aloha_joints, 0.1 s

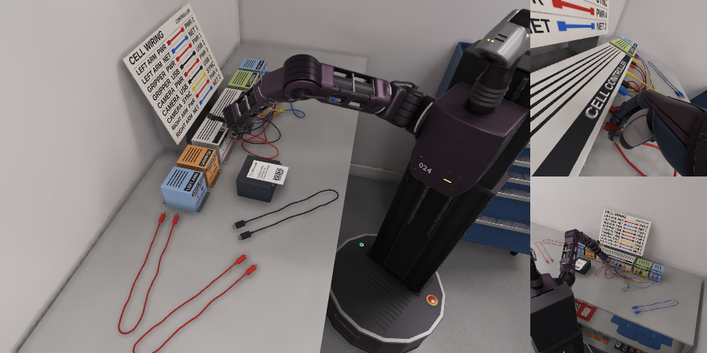R joints 119 29 138 81 -23 40 -50, 319 -599 54, 10 -19 -98, -89 -46 0, 7, tips 12 29 104, 20 48 105, 5 49 105, -9 36 47, -18 35 43. Torso joints 633. Base. Camera 857 146 831, -46 -50 -73, -74 67 0
[2.084, 0.505, 2.414, 1.421, -0.410, 0.707, -0.869, 0.09, 0.012, 0.029, 0.104, 0.020, 0.048, 0.105, 0.005, 0.049, 0.105, -0.009, 0.036, 0.047, -0.018, 0.035, 0.043, 0.633, 0.000, 0.000, 0.000]

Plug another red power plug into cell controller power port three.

[2.074, 0.507, 2.414, 1.402, -0.396, 0.714, -0.881, 0.00, 0.013, 0.041, 0.100, 0.018, 0.041, 0.103, 0.005, 0.044, 0.103, -0.009, 0.036, 0.047, -0.018, 0.035, 0.043, 0.633, 0.000, 0.000, 0.000]
